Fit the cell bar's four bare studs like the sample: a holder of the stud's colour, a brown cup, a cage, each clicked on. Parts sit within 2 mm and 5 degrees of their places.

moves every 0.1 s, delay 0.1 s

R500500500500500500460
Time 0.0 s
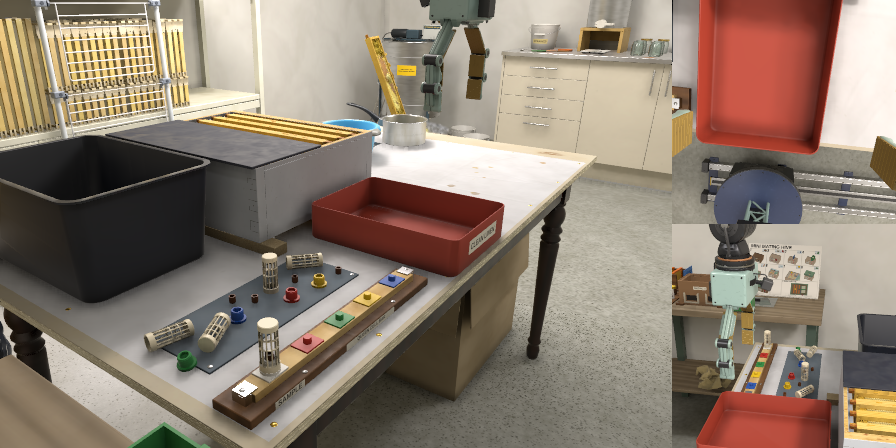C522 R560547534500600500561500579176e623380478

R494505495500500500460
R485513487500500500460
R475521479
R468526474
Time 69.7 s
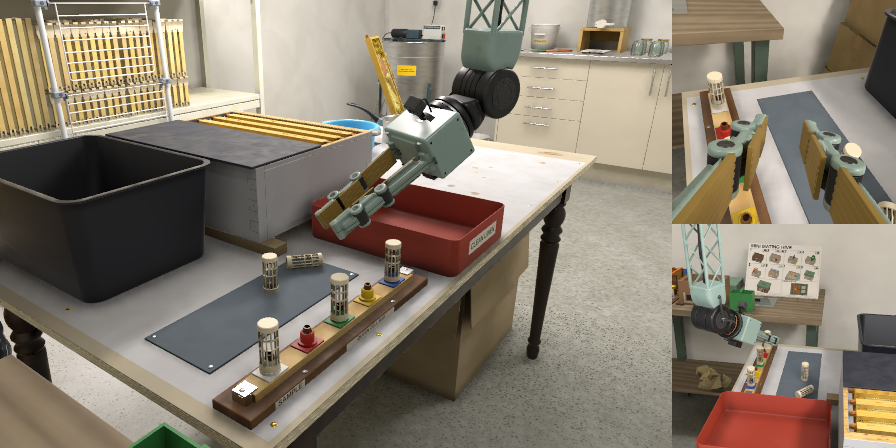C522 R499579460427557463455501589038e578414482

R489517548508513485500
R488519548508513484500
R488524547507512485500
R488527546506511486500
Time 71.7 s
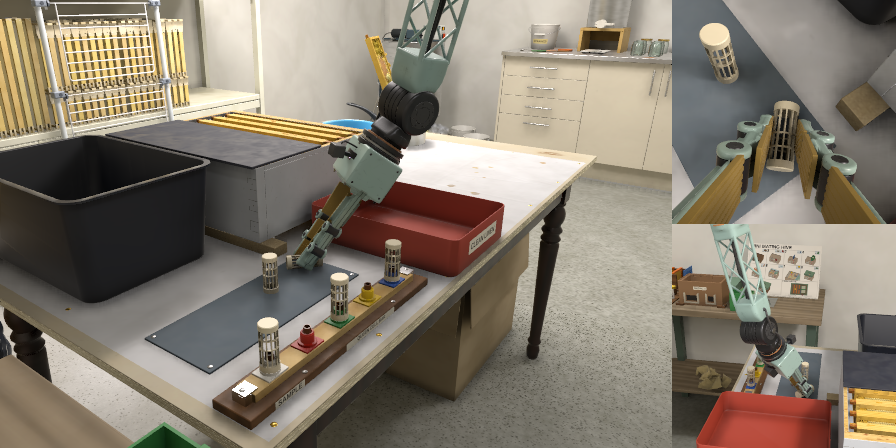C522 R485612495444582488479500598026e567432487

hold
hold
R504492492503500497500
R508484484506501494500
R510481480510502490500
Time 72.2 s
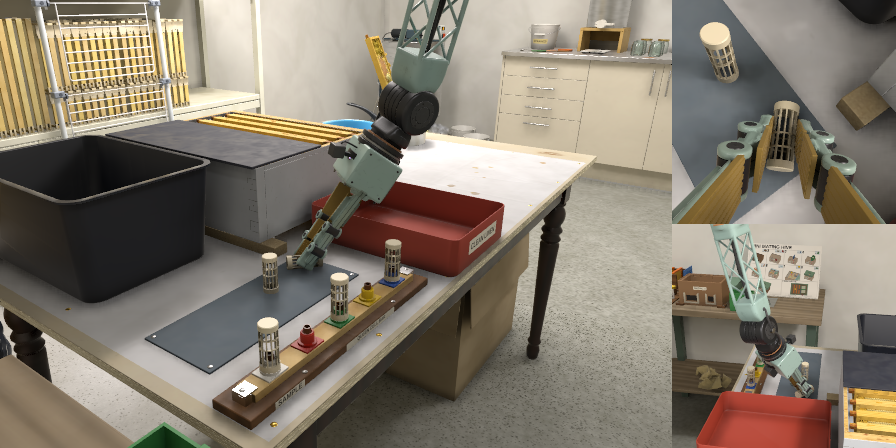C522 R486611493446583489479499598025e568427482

R509486482512503486500
R508491485511503486500
R506492489509503488500
R505496490507503490500
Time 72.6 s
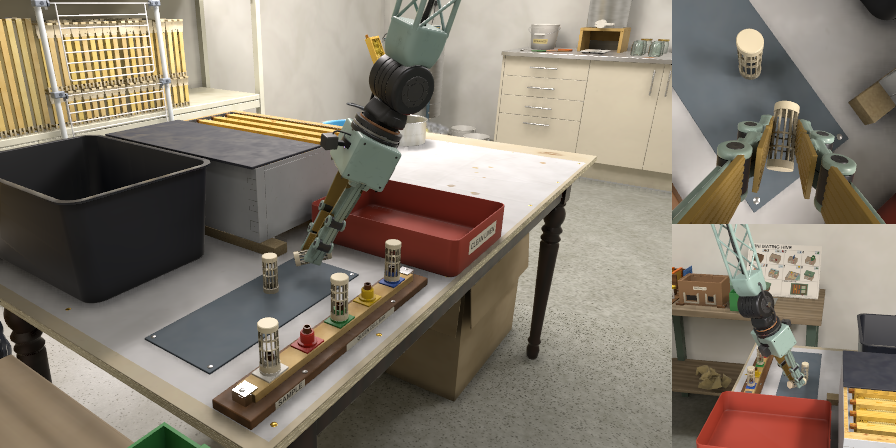C522 R490605487460591504481488597025e567418466

R505495491507503489500
R505493491510504487500
R507493488510506484500
R502490490510508484500
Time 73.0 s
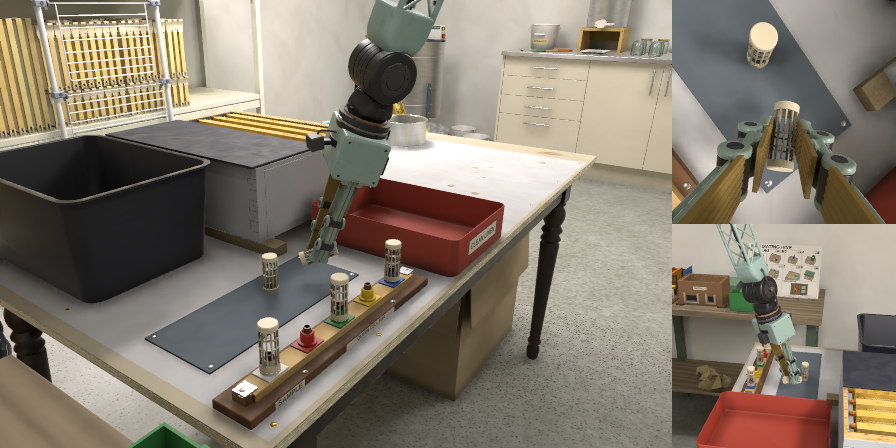C522 R493603483475595516484480597025e565417454

R507494487508509482500
R506494488507509482500
R506494488506510482500
R506495488504511483500
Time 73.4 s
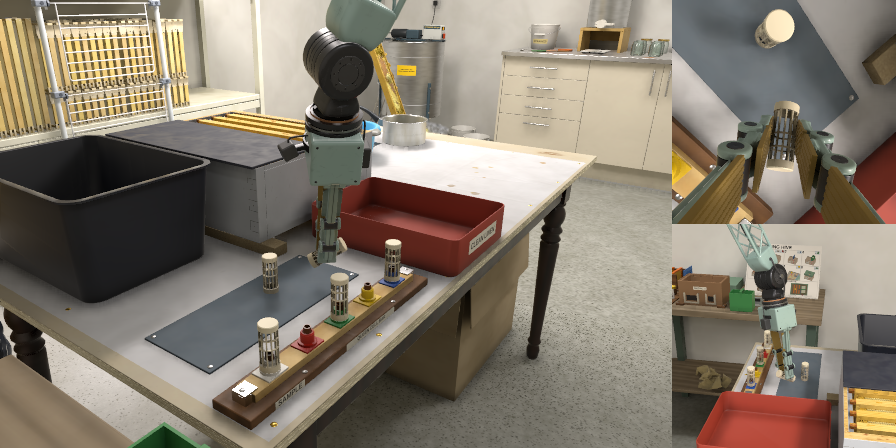C522 R495600478501596527490473596025e559422443

R507496488502511483500
R506495488499511483500
R506495488498511483500
R506496489496512483500
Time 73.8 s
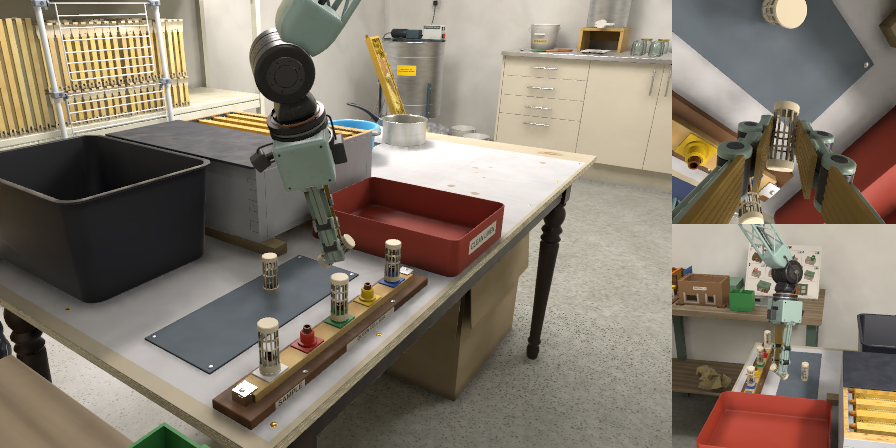C522 R498597473527593526498473596025e551432440

R506496488495512484500
R507496488493511484500
R507496488492511484500
R507497488491511484500
